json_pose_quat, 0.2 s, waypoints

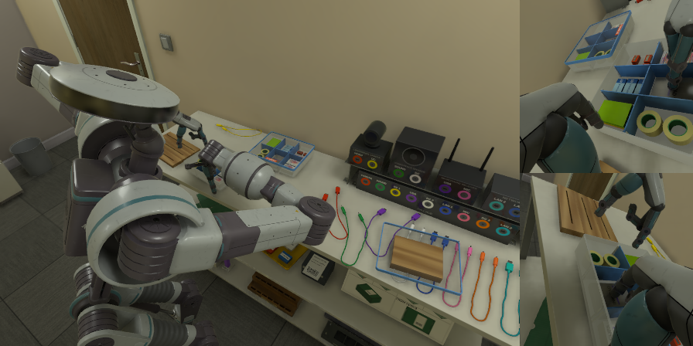R 353 350 31, 0 2 -100, 22 97 2, 85, tips 21 -14 152, 22 128 152, 9 55 93. L 349 588 73, -6 2 -100, -95 31 7, 72, tips 21 5 153, 22 -120 155, 9 -54 93. Base. Camera 119 -690 943, 31 69 -65, 89 -44 -5
{"right": {"position": [0.353, 0.350, 0.031], "rotation": [0.001, 0.112, 0.994, 0.009], "gripper": 0.085, "thumb": [0.021, -0.014, 0.152], "index": [0.022, 0.128, 0.152], "middle": [0.009, 0.055, 0.093]}, "left": {"position": [0.349, 0.588, 0.073], "rotation": [0.018, 0.586, -0.810, -0.028], "gripper": 0.072, "thumb": [0.021, 0.005, 0.153], "index": [0.022, -0.120, 0.155], "middle": [0.009, -0.054, 0.093]}, "base": [0.000, 0.000, 0.000]}

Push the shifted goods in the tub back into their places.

{"right": {"position": [0.353, 0.351, 0.031], "rotation": [0.001, 0.111, 0.994, 0.007], "gripper": 0.081, "index": [0.022, 0.119, 0.155]}, "left": {"position": [0.347, 0.589, 0.068], "rotation": [0.026, 0.585, -0.810, -0.036], "gripper": 0.070, "index": [0.022, -0.115, 0.155]}}
